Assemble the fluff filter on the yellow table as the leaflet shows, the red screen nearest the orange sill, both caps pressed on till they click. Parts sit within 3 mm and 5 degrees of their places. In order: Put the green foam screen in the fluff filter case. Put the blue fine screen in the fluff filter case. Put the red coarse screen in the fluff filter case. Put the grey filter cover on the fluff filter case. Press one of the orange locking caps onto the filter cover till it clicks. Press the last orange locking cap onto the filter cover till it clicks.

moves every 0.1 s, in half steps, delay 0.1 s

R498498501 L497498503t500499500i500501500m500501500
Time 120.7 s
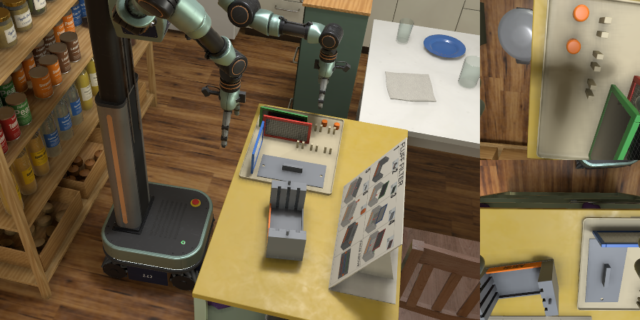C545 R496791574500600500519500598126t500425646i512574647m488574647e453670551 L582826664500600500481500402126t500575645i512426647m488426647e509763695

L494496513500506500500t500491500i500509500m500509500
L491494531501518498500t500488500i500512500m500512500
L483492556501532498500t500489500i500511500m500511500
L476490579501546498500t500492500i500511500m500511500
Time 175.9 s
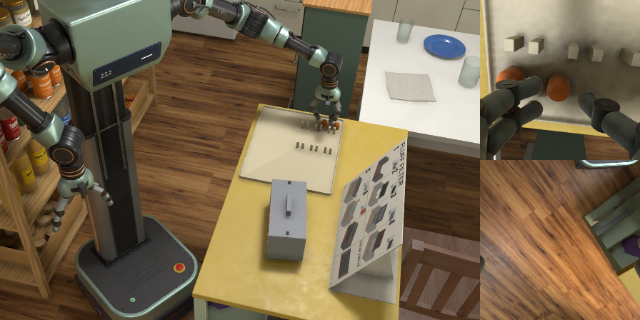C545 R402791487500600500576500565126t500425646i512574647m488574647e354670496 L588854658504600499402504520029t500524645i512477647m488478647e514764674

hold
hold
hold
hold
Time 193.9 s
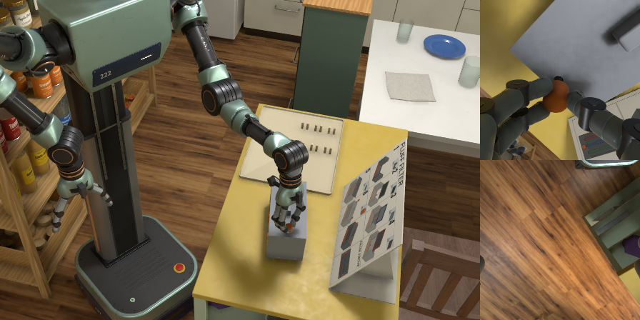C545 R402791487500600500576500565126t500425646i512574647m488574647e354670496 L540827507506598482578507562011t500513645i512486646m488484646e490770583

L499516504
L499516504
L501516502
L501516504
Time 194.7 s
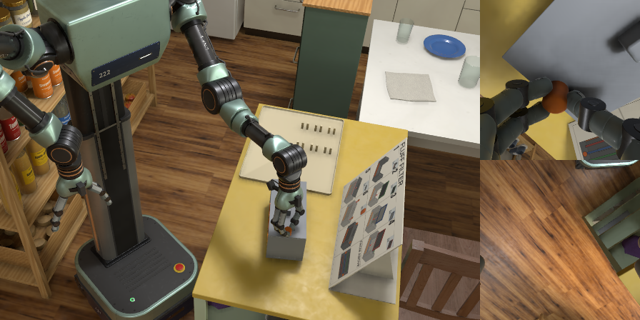C545 R401791488500600500576500565126t500425646i512574647m488574647e354670496 L540829507507598481578507562010t500513645i512485646m488484646e491769583

L501502504
L501496504
L501490504
hold
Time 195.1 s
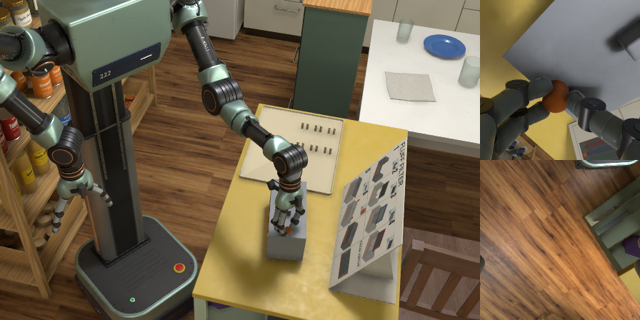C545 R402792487500600500576500565126t500425646i512574647m488574647e354670496 L540829507506598482578507562011t500513645i512485646m488484646e491770583

hold
L499492504
hold
hold
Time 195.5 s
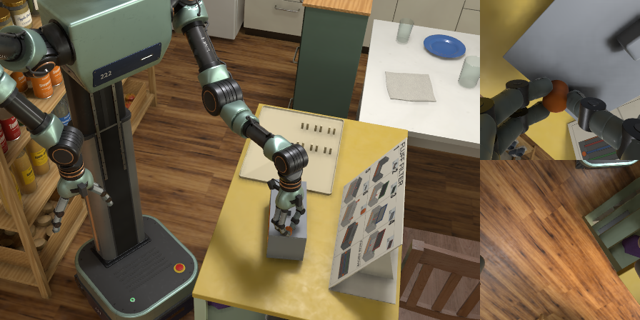C545 R402791487500600500576500565126t500425646i512574647m488574647e354670496 L540828507506598482578506562011t500513645i512486646m488484646e490770583

hold
L499498502t500487494i500511496m500512495
L499500502500500500500t500498499i500502499m500502499
Lt500501500i500499500m500499500
L499494504t500502500i500498500m500498500
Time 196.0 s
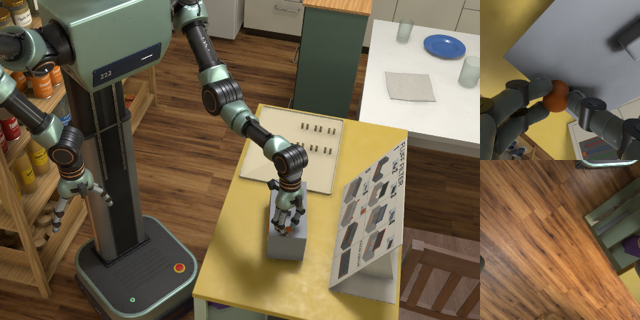C545 R402791487500600500576500565126t500425646i512574647m488574647e354670496 L540829507506598482578506562013t500514645i512485646m488483646e491770583

L499482504t500503500i500497500m500497500
L498464506t500507500i500494500m500494500
L494440513t500509500i500493500m500494500
L487424521t500507500i500495500m500497500
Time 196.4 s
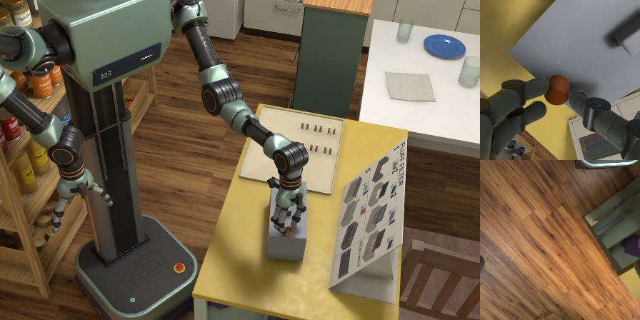C545 R402791487500600500576500565126t500425646i512574647m488574647e354670496 L540824507506598482578506562023t500520645i512480646m488479646e490770583

L484414526t500503500i500498500m500499500
L483416528
L486432525
L490454518
